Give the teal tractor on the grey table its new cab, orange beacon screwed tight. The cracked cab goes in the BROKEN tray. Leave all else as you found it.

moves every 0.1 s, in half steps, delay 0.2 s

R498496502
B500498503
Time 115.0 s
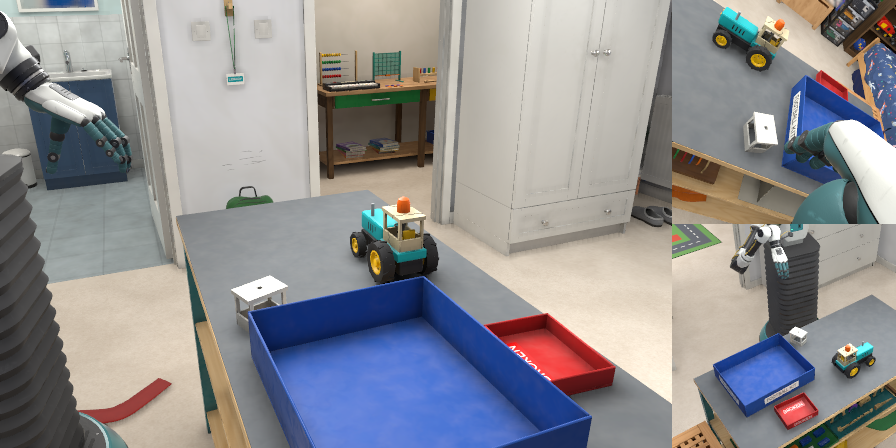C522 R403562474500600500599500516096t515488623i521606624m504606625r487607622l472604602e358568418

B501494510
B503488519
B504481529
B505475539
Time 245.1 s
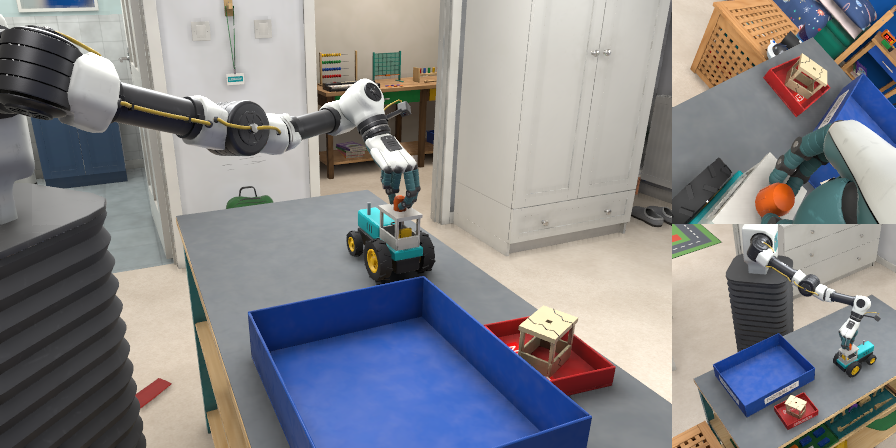C522 R536598529500600500560500420022t515528624i524566625m506565624r490543556l478541551e459552497

R495496496500448500500i500502500r500499502l500499501
R495496496500438500500t500498500r500498504l500499503
R497496497500428500500m500501501r500496505
R499496498500410500500r500498506l501499505
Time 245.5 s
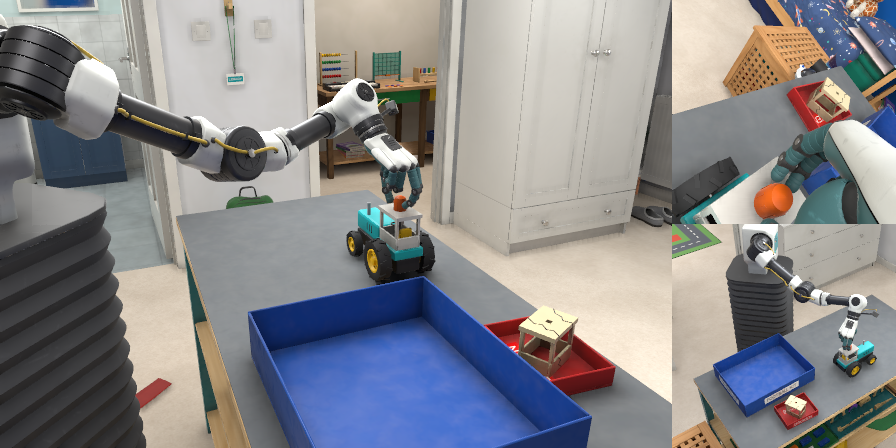C522 R536598529500600500583500444031t515524624i524570625m506569624r490542557l478541552e457567488

R497498497500394500500r500500504
R497496497500386500500m501501500r500501503l500500503
R497494497502386501500r500500502l500500502
R499494498502384501500r500500502l500500502
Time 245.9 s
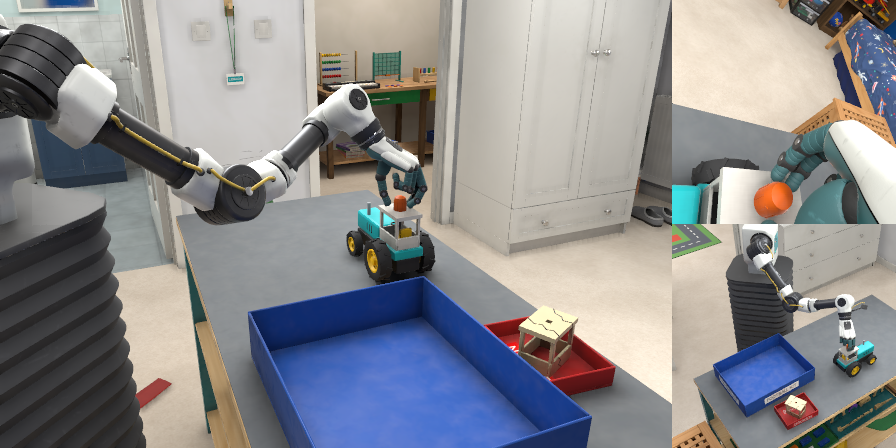C522 R536598528500600499599500511032t515523624i524570625m506570625r490541563l478540557e460578470

R498494499502386501500r500500502
R498496499502394501500
R498496499502402501500
R501494498501408502500l501499501
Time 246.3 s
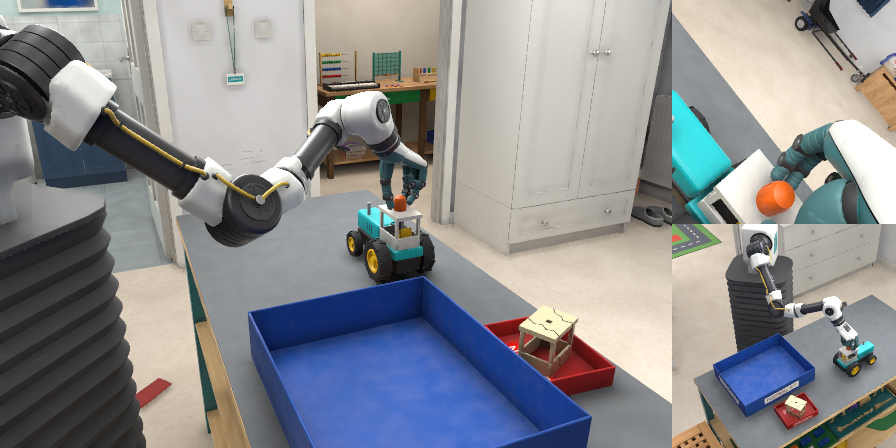C522 R536598528501600499568500574032t515523624i524570625m507571625r490541565l478540559e468576455

R501494498499410502500
R501494498502420501500
R498496499502440501500
R498494499500456500500
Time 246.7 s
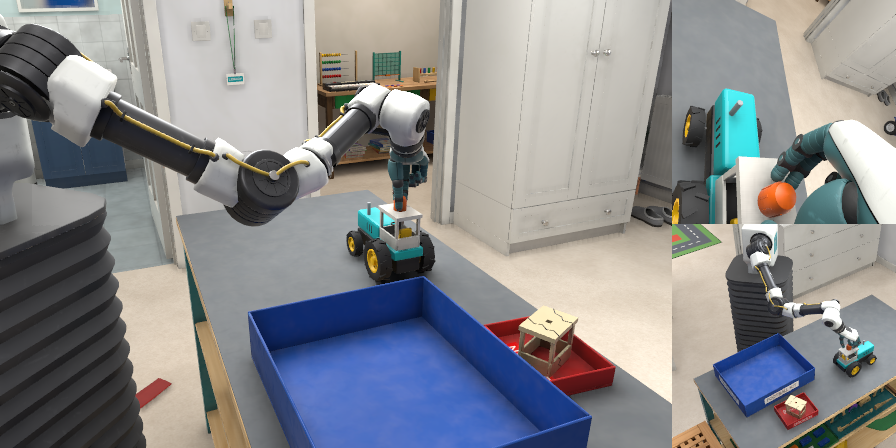C522 R536598528500600499508501600032t515523624i524570625m507571625r490541566l479539560e476566454

R496494499500464500500
R499496498500466500500
R499496498500464500500
R496494499500466500500
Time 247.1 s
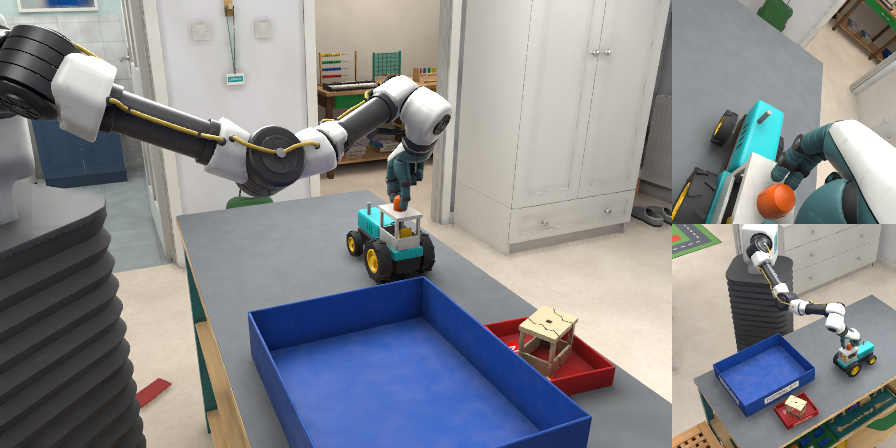C522 R537598528500600500476500597032t515523624i524570625m507571625r490541566l479539560e478559463

R494494500500476500500
hold
R493496496
hold
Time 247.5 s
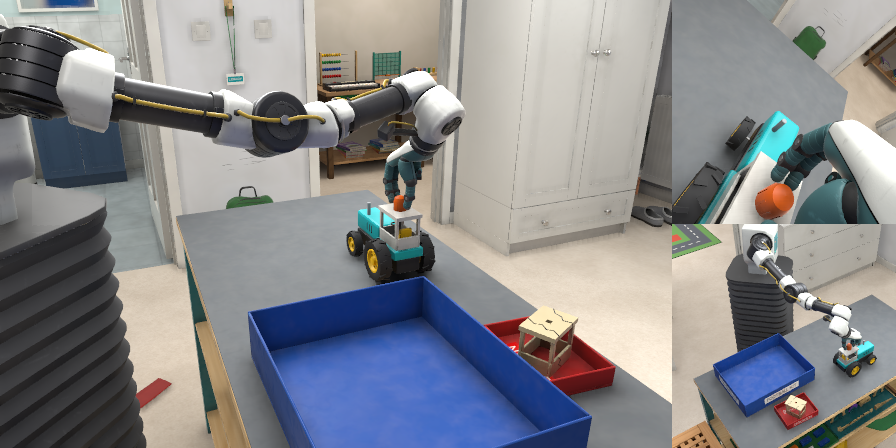C522 R537598529499600500457500590032t515523624i524570625m507571625r490541566l479539560e479546474

hold
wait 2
Rt500509500i500491500m500491500
R494492498t501506499i500498499m499497499
Rt500501500i500498500m500498500
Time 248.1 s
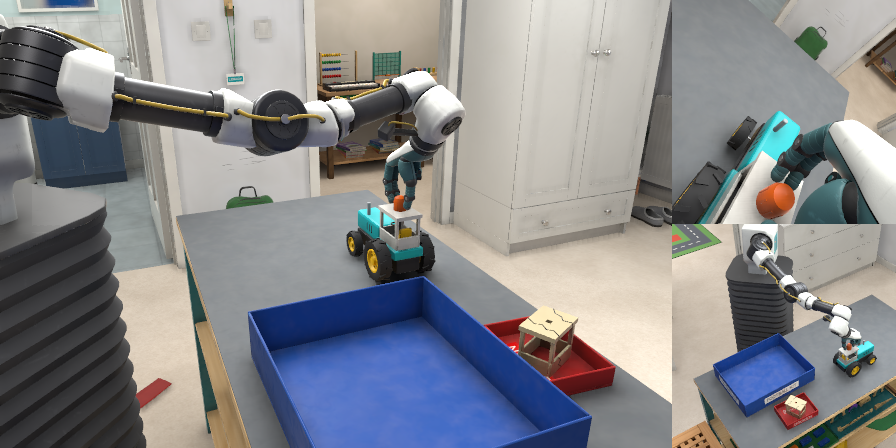C522 R537598528500600500457500591032t515523624i524570625m507571625r490541566l479539560e478546474

R494492498t500503499i500498499m500498499
R494498498t501516495i499490498m500491497r500500498l500501498
R494502498t503530489i498484495m499485494r500500497l500500497
R492504498t504533486i497482494m499484493
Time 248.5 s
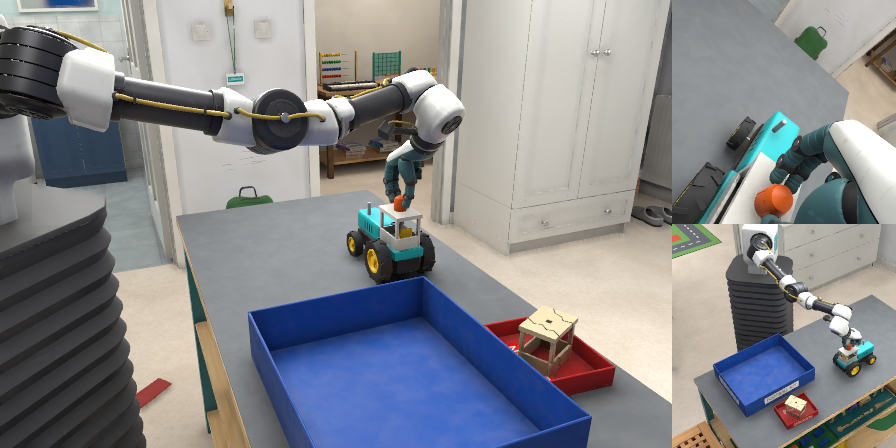C522 R537597529500600500458500591024t515527624i524567625m507567625r490541566l479539560e479545475

R493512496m499485494r500500497l501500497
R495518496r500500497
R495522496l501501498
R495522496498502499500r500500497l500500498
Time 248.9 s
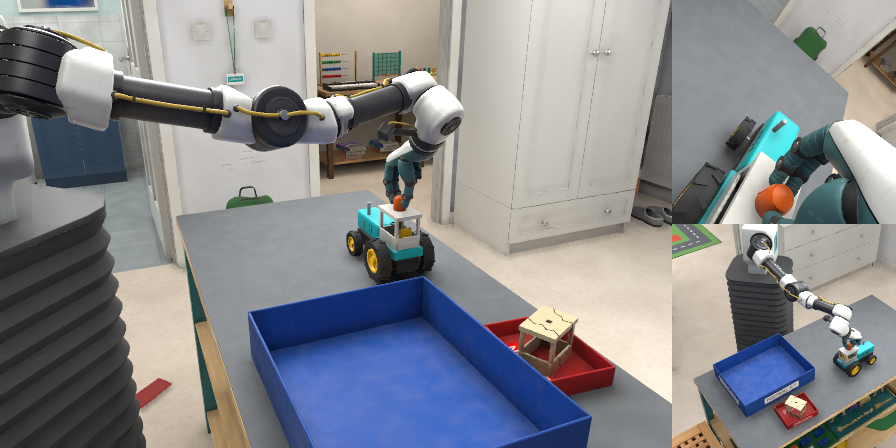C522 R537598529500600500457500591018t515531623i523564625m506564624r490540563l479539557e478544476

R495520495498510499500
R496520493496526501500r500501497l500500498
R496520491496552501500
R495518496498572501500
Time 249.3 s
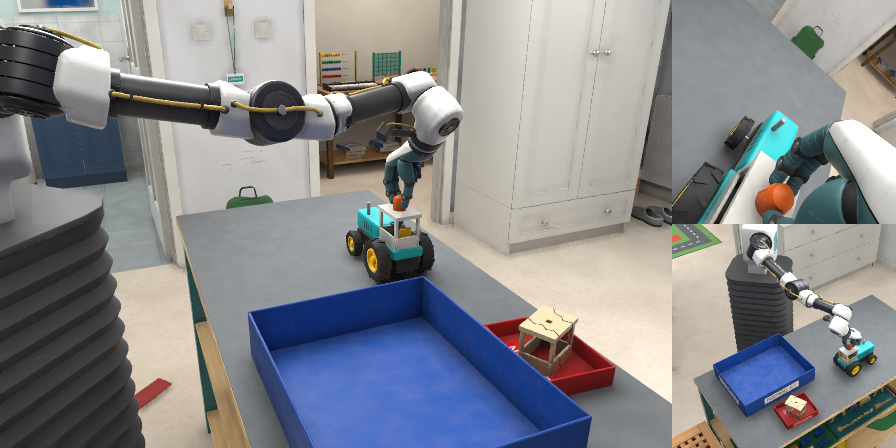C522 R537598529501600501460499592018t515531623i523565625m506564624r490540559l479539554e478546475

R492518498500582500500r499501498l500501499
R492518500499584502500
R492516500499584502500
R492518500499582502500r500501499l500501499
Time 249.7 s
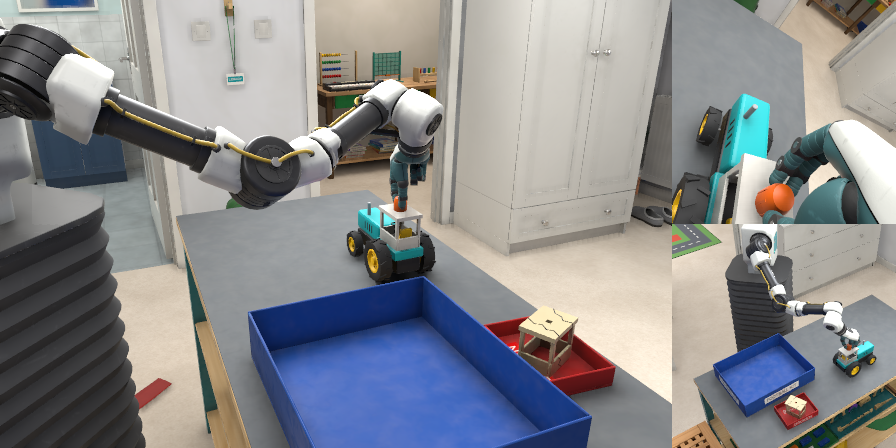C522 R537598528501600500511500599018t515531623i523565625m506564624r490542557l479540552e475567454

R494518500499582502500
R494518500498584501500
R494520500498584501500
R494520500498584501500
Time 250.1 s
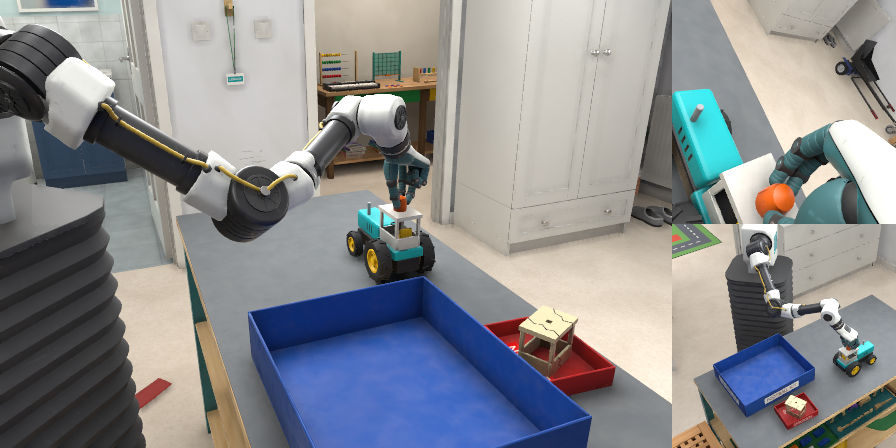C522 R537598529500600501564499577018t515531623i523565625m506564624r490542556l478541551e469575454

R496520501498584501500
R496522501498584501500
R496522501498580501500
R496520501498572501500
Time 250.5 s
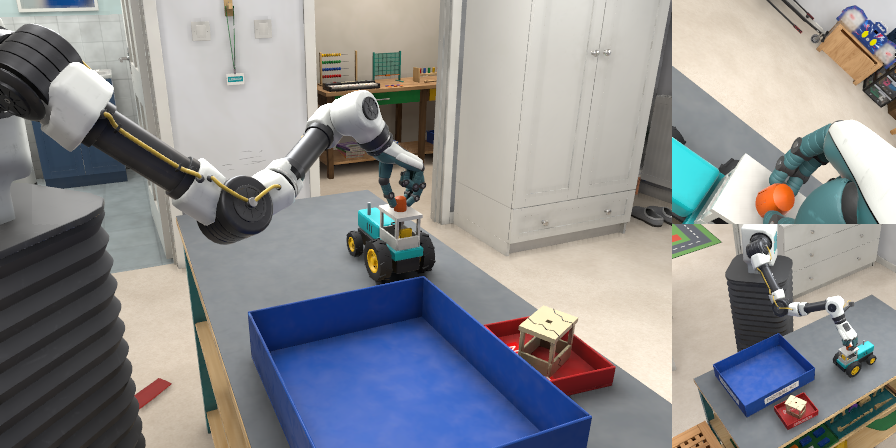C522 R537598529501600501596499529018t514531623i523564625m506564624r490542556l478541551e462578467

R496520501497556503500
R494520500499532504500
hold
hold
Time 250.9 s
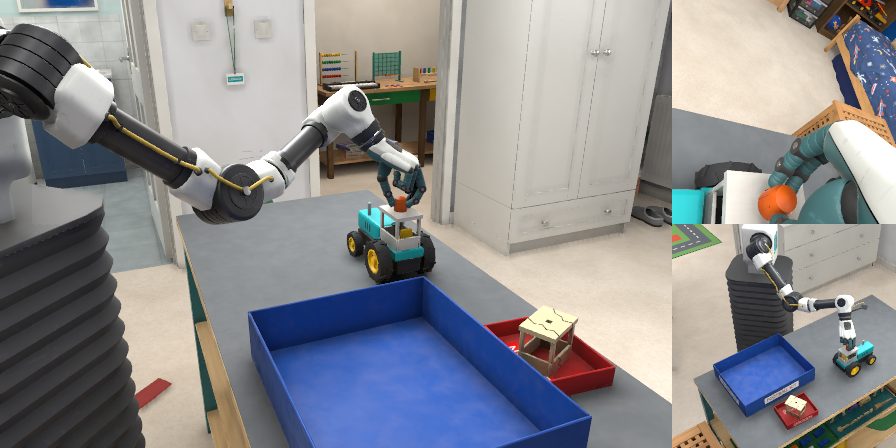C522 R537598529501600500599499484017t507532622i524562624m506565624r490542556l478541551e458575477

hold
R492520498498508501500
R492520498497514503500
R492520500499520504500
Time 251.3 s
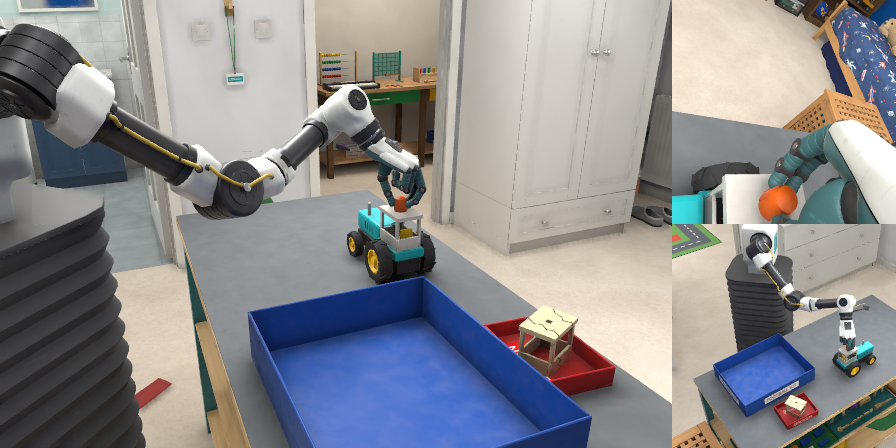C522 R537598529501600501599499483016t507532622i524562624m506565624r490542556l478541551e458575478

R492520498499520504500
R492520498499514504500
hold
R492520498499504504500
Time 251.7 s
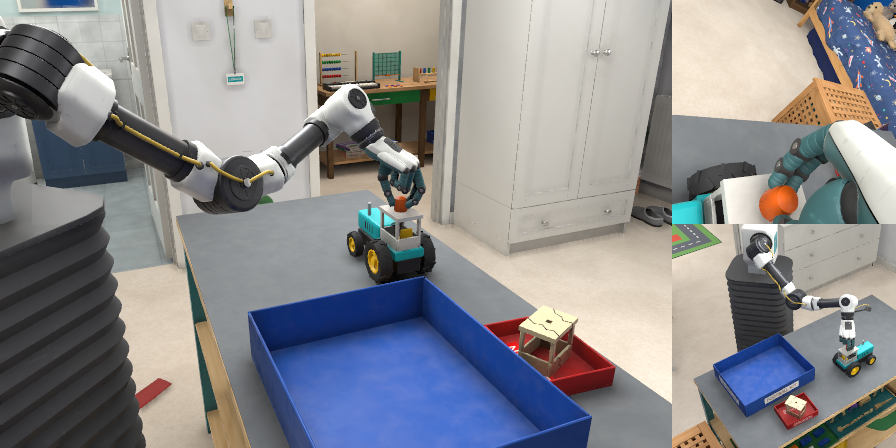C522 R537598529502600500596499472016t506532622i524562624m506566624r490542556l478541551e458573481

hold
hold
R496504499499462502500t512526490i498489496m499485494
R492508498499430504500t505511497i499495498m500494498
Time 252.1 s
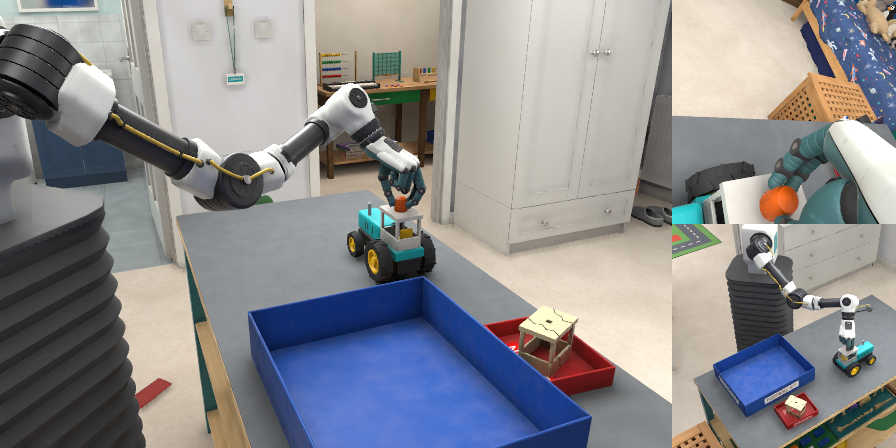C522 R537598529501600500595499469016t505533622i524561624m506566624r490542556l478541551e458573481

R493502496498444501500t499500500i500501500m500501500
R493492496499474502500t496498499i500502500m500503500
R494478500500488500500t495496499i500503500m500505500
R494462500500488500500t501484500i500513500m500515500r500500503l500500502
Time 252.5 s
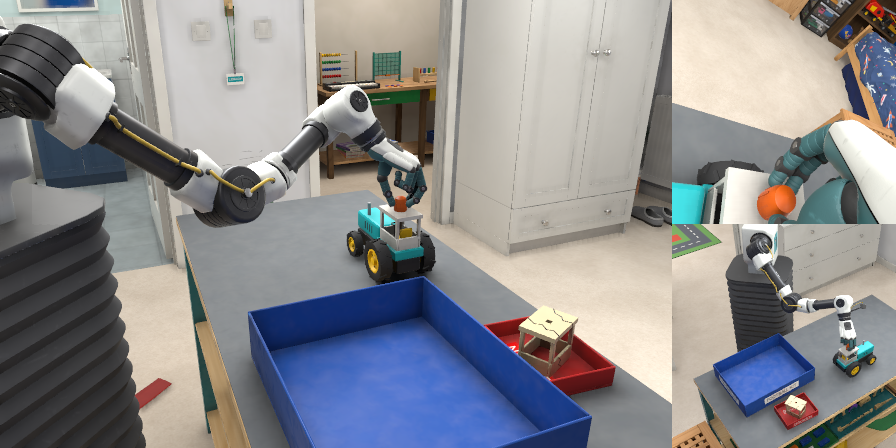C522 R537598529501600500600499501019t510531623i524564624m506566624r490542556l478541551e459577473

R490448497504484495500t506474502i500527500m500523501r500499504l500499503
R488440490507484490500t508478502i500521501m500518501r500498507l501498506
R478436483513486475500t506487501
R467430476521486462500t504496500m500502500r500500504l500500503
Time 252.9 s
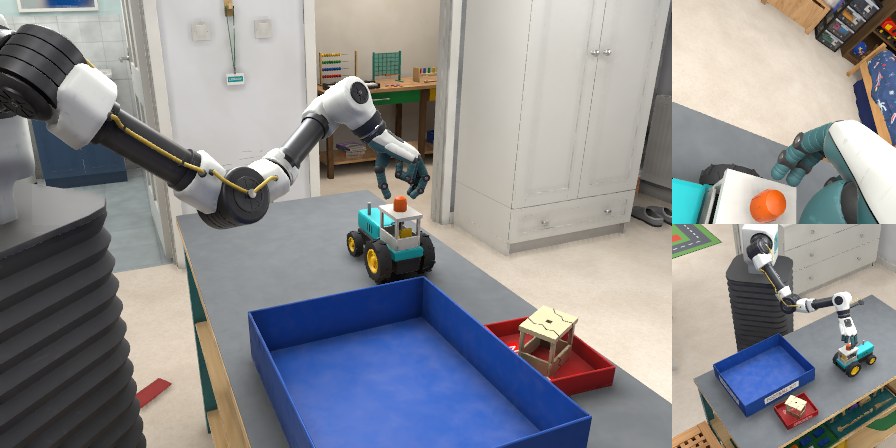C522 R536592529502600500599498510046t507517623i524577625m506580625r490542558l478541553e461576471

R460436474524488459500r500500502l500500502
R463442477523492463500r500500502l500500502
R471456485518494472500
R481472493511496482500r500500502
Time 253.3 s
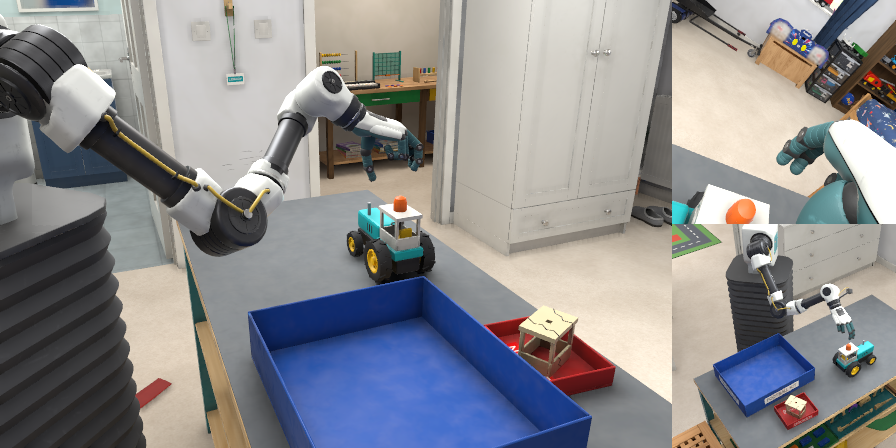C522 R531578525527595516594471518070t514504624i524589626m506589625r490541564l478540558e461584451

R491486495507498491500
hold
hold
hold
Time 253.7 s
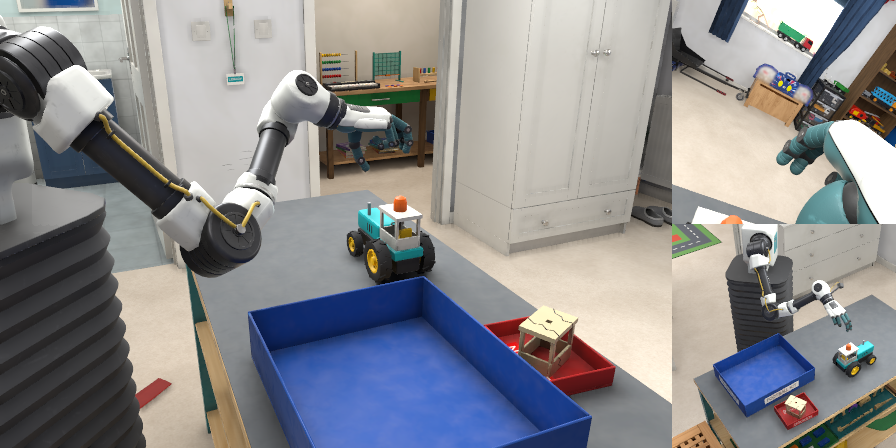C522 R528573523537590524589459518070t514504624i524589626m506589625r490541566l478540559e461585446

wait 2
R498498501
R499498502
hold
R498496499
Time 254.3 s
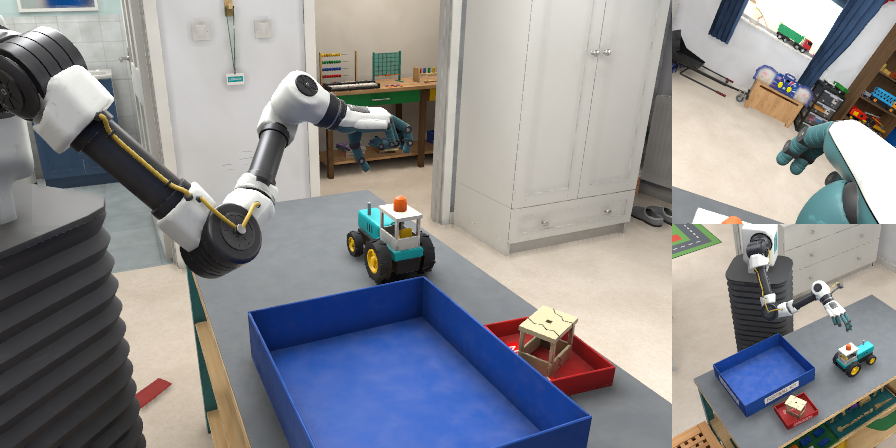C522 R528573524537590525589459517070t514504624i524589626m506589625r490541566l478540559e461584446

hold
hold
hold
hold
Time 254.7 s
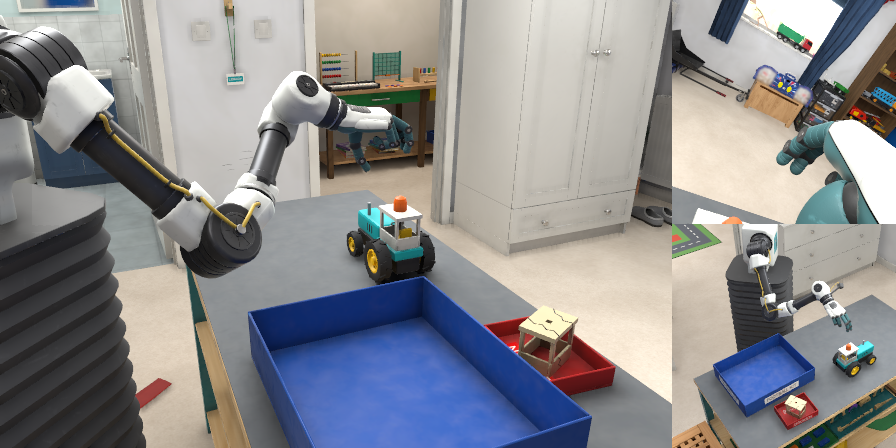C522 R528573524537590525589459517070t514504624i524589626m506589625r490541566l478540559e461584446

hold
hold
hold
hold
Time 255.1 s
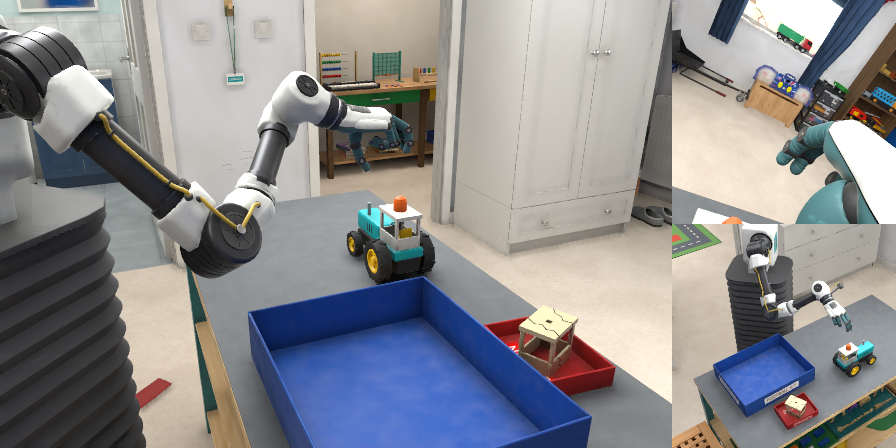C522 R528573524537590525589459517070t514504624i524589626m506589625r490541566l478540559e461584446

done
